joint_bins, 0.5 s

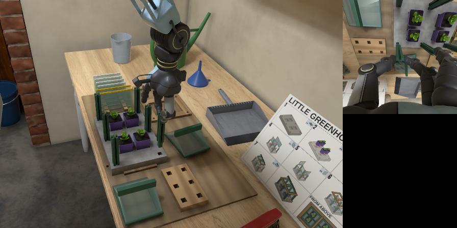R joints 12 32 24 115 -15 36 -70, 637 98 220, -1 7 -100, -2 100 7, 13, tips 0 -20 175, 30 94 176, 0 16 177, -30 99 175. Torso joints 570. Base. Camera 340 -653 787, 33 75 -57, 93 -36 6

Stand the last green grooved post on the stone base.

126 134 125 128 125 122 130 0 128 128 128 128 128 128 128 128 128 128 128 128 128 128 128 128
